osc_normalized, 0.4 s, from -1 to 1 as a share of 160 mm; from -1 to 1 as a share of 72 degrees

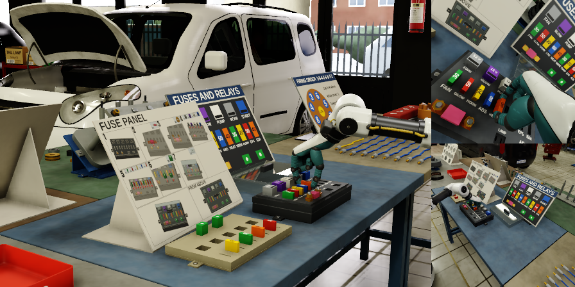R 476 -596 65, -1 -1 -100, 88 -47 0, 14, tips 15 26 124, 15 65 125, 7 45 62, -10 43 56, -22 42 51. Base. Camera 590 918 457, 8 -98 -19, -100 -8 1

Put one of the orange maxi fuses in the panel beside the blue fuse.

[0.004, -0.006, 0.044, -0.003, -0.004, 0.001, 0.64, -0.007, -0.135, 0.031, -0.017, 0.135, 0.036, 0.000, 0.000, 0.000, 0.000, 0.000, 0.000, 0.000, 0.000, 0.000, 0.000, 0.000, 0.000]
